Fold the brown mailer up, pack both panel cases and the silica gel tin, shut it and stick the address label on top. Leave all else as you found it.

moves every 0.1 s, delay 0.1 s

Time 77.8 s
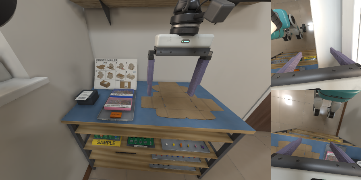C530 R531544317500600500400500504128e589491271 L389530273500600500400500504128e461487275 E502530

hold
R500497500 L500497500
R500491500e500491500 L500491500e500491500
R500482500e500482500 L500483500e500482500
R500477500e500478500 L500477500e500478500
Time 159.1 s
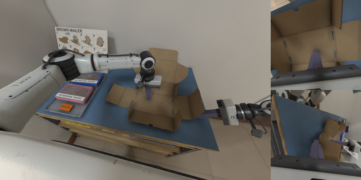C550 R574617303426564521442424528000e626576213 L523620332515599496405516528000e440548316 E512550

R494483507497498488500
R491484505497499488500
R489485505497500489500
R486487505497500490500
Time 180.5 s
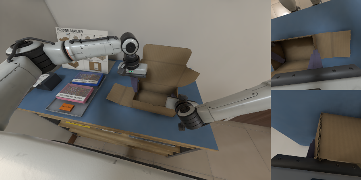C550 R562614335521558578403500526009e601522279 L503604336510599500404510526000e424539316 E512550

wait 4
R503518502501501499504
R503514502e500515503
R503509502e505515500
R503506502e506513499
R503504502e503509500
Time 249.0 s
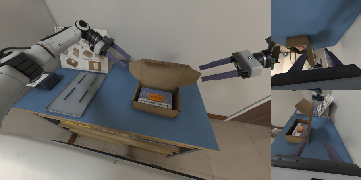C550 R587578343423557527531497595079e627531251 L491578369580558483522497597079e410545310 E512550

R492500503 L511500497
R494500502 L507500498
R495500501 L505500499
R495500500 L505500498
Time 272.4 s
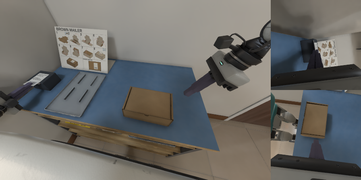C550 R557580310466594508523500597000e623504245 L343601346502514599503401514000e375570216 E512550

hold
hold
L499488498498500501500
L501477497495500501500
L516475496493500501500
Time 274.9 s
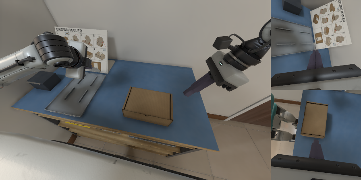C550 R557580310467594508524500597000e623504245 L446574351483569570516432572000e389550295 E512550

L550496486497501499500e542482536
L550496485496501499500e543472532
L550496484496501499500e542465527
Re500498499 L549496483496502499500e544468521
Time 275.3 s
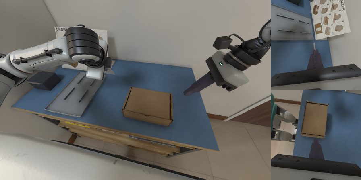C550 R557580310467594508524500597000e623504245 L468572345484573567516435575000e409538309 E512550

L549498482496502499500e545474517
Re501503500 L548500480497502498500e544472511
L547500478498503497500e542466505
L546501475498503497500e542466501
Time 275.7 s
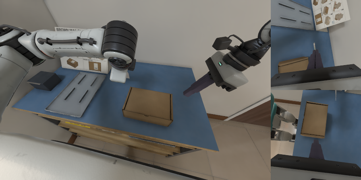C550 R557580310467594508523500597000e623505245 L490571336487576564517438577000e429525315 E512550

L545501474499503497500e543466497
L545503472499503497500e544466492
L544504471499503497500e544466487
L544504470499503497500e544469483
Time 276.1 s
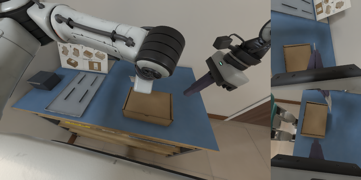C550 R557580310467594508523500597000e623504245 L510572324492577563518439577000e450509311 E512550

L540504472499503497500e540482485
L524503483
L508501495
L500500500500501499500
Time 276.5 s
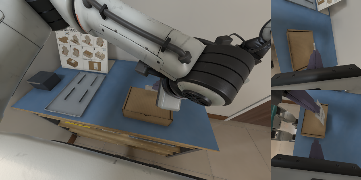C550 R557580310467594508524500597000e623504245 L523574315496578563518439577000e461505307 E512550

hold
hold
L501512496
L501524491
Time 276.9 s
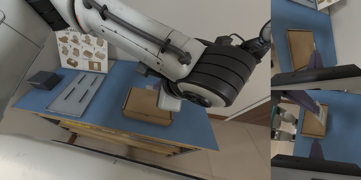C550 R557580310467594508524500597000e623504245 L524574315497577563518438577000e462506307 E512550

L499526487
L496523484
L496522485
L497521489
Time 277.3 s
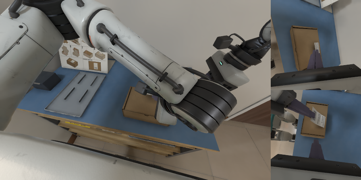C550 R557580310467594508524500597000e623504245 L523585309497577563518438576000e467511308 E512550

L498520491
L498519492
L499512495
hold
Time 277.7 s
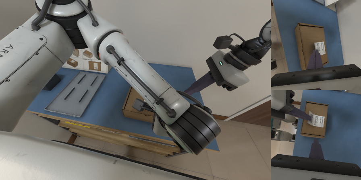C550 R557580310467594508524500597000e623504245 L522594305497577563519438576000e470515308 E512550

hold
R484507507497499501500
R469514514494498501500
R463518516493497501500 L500500500499500500500
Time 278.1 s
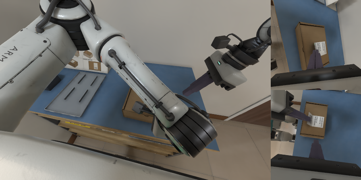C550 R554581312466594506523502597000e621504248 L522594305497577563519438576000e470515308 E512550

R464517515494497502500
R465516515494498502500e471507535
R466516514494498502500e471509532
R471517511496498502500e476512526
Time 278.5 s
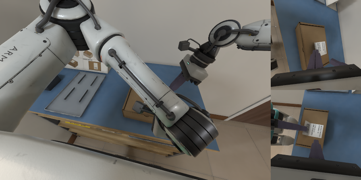C550 R536590319464593493518515597000e605508270 L522594305497578563519439577000e470515308 E512550

R477517508498499501500
R482516504
R486515501
R493510500
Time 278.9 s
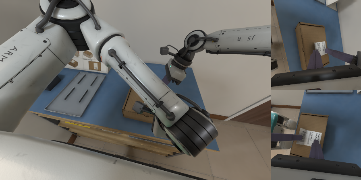C550 R526597322463592489516518597000e598512276 L522594305497578563519439577000e470515308 E512550

hold
hold
L500500501
hold
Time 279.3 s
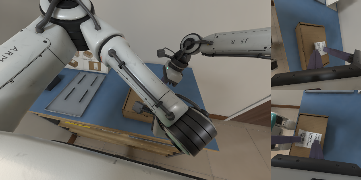C550 R525598322463592489517518597000e598512277 L521594305497578563519439577000e470515308 E512550

hold
hold
L500500500500500500513
hold
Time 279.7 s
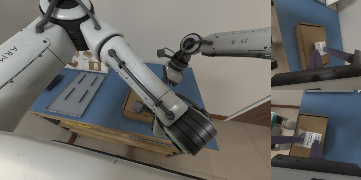C550 R525598322463592490517518597000e598512277 L521594305497578563519439577000e470515308 E512550

hold
hold
hold
hold
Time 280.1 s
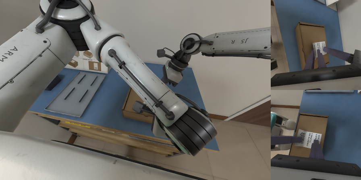C550 R525598322463592490517518597000e598512277 L521594305497578563519439577013e470515308 E512550

L499496498
L498488492
L491483490500500500504e496483496
L476484497498500500500e478480501
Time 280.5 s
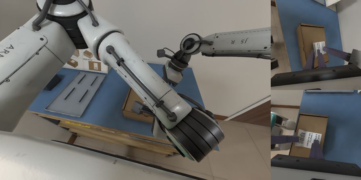C550 R525598322463592490517518597000e598512277 L521591302497578563519439577013e470514308 E512550

L462486506495500501508
L456486512494500502500
R499500500500500499527 L456486516494499502504
R500491498501501496500 L457486519493499502500
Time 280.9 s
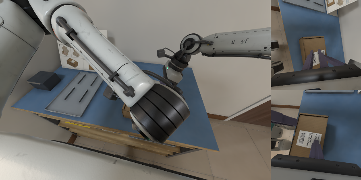C550 R525598322464593490517517597000e598512277 L502583306496582556520445581025e446507311 E512550

R500484495503501493500 L458486522492500502505
R499486489504501489500 L459485524492500502500
R497494482505502486500 L461487523494500501507
R495502476505502485500 L463493520498501498500
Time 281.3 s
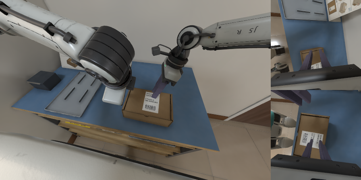C550 R524593317479598496521509597027e592500274 L484577316495589546521456587037e416509307 E512550

R494506475504501486500 L465497518501503495506
R496509480503501489500 L466498517502503494500
R497512487501500492500 L467498517502503493507e444520463
R499514494499500494500e481498505 L467498517502503493500
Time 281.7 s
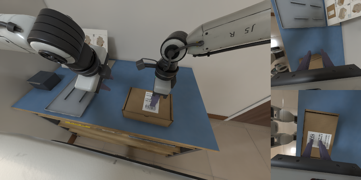C550 R523596309495600501523500597027e583493273 L470576323504588547521453586050e396515298 E512550

R499513498499500496500e486501505 L471498514502503494500
Re494501503 L485500507
R500503499 L497500502
hold
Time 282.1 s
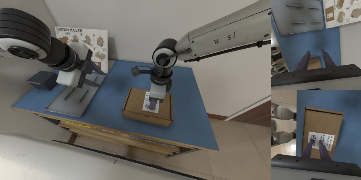C550 R522599308500600501523499597027e577492275 L461575328512586549520450584050e379523283 E512550

hold
R508485496500500503504
R517468492500500507516
R527466488501500508500
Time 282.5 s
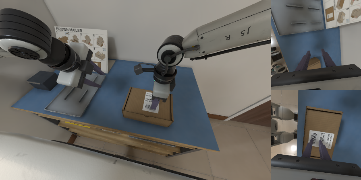C550 R526592306495600501524500597028e586490270 L461575328512586549520450584050e379523283 E512550

R534473484501500507527
R538478483501500506500e548498460
R540481483501500506512
R541481482501500506500e550517456
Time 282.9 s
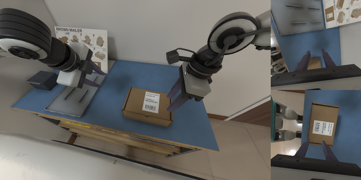C550 R542582299484599504524500597067e608489252 L461575328512586549520450584050e379523283 E512550

R542481481501499506513e549528455
R542481481501499505500e543531452
R539483483500500505500e534535457
R524490490500500503500e519525476
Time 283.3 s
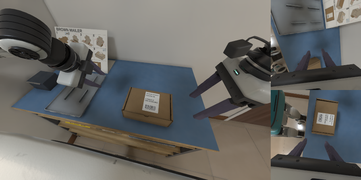C550 R560573291475597507523499597080e627504231 L461575328512586549520450584050e379523283 E512550

hold
hold
R500500500
hold
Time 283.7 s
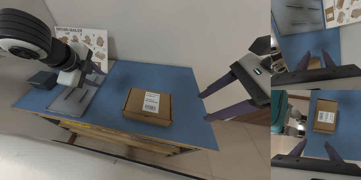C550 R562573290475596506523500597080e629506229 L461575328511586549520450584050e379523283 E512550

hold
hold
hold
hold
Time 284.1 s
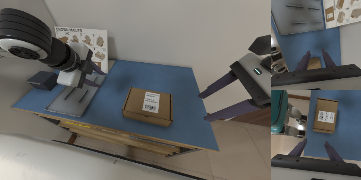C550 R562573290475597506523500597080e629506229 L461575328511586549520450584050e379523283 E512550

hold
hold
hold
hold
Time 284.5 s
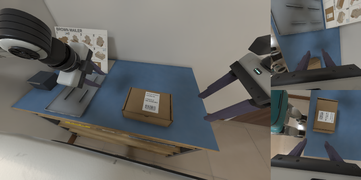C550 R562573290475597506523500597080e629506229 L461575328511586549520450584050e379523283 E512550

done
